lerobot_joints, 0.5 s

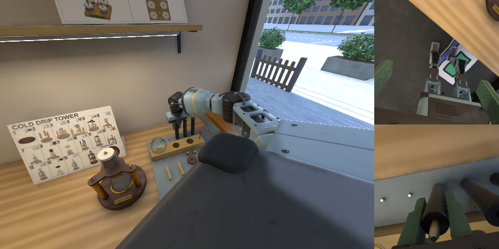R joints 87 54 -87 60 -99 68 -147, 565 -524 106, 16 -8 -98, -44 -90 1, 24. L joints 119 37 -64 114 119 -115 87, 329 159 468, 0 0 -100, 0 -100 0, 110. Torso joints 498. Base. Head -50 38. Camera 95 -66 635, 51 -60 -62, -77 -64 0
{"right_j1.pos": 86.6, "right_j2.pos": 54.5, "right_j3.pos": -87.0, "right_j4.pos": 59.8, "right_j5.pos": -99.0, "right_j6.pos": 68.3, "right_j7.pos": -146.9, "right_grip.pos": 22, "left_j1.pos": 118.8, "left_j2.pos": 36.7, "left_j3.pos": -64.3, "left_j4.pos": 114.2, "left_j5.pos": 119.2, "left_j6.pos": -115.2, "left_j7.pos": 87.2, "left_grip.pos": 100, "t1.pos": 497.7, "forward.pos": 0.0, "left.pos": 0.0, "turn_left.pos": 0.0, "pan.pos": -50.1, "tilt.pos": 38.0}

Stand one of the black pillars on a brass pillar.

{"right_j1.pos": 92.1, "right_j2.pos": 56.6, "right_j3.pos": -85.8, "right_j4.pos": 64.9, "right_j5.pos": -99.5, "right_j6.pos": 75.4, "right_j7.pos": -145.2, "right_grip.pos": 13, "left_j1.pos": 118.8, "left_j2.pos": 36.8, "left_j3.pos": -64.3, "left_j4.pos": 114.2, "left_j5.pos": 119.1, "left_j6.pos": -115.2, "left_j7.pos": 87.1, "left_grip.pos": 100, "t1.pos": 497.8, "forward.pos": 0.0, "left.pos": 0.0, "turn_left.pos": 0.0, "pan.pos": -50.1, "tilt.pos": 37.9}
